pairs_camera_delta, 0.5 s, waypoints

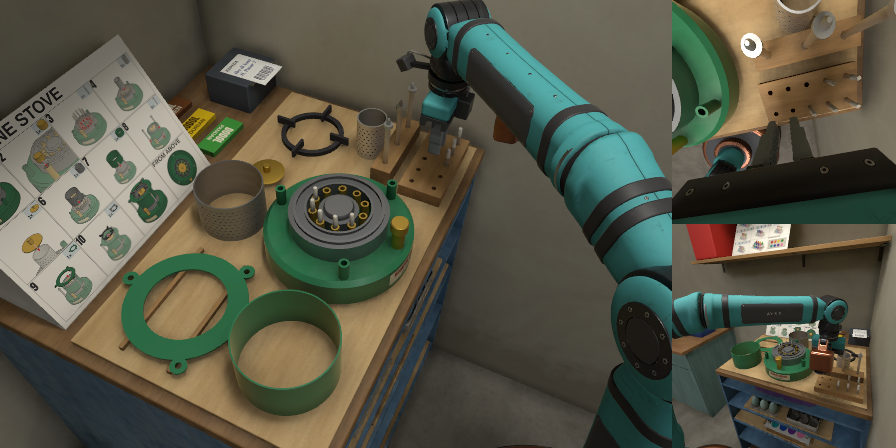R 182 -145 1053, -1 66 75, 44 -67 60, 17. Camera 827, 0 -66 -75

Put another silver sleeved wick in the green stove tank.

position x=+34 y=+6 z=+66 rotation rx=+0.6 ry=+0.4 rz=-0.2
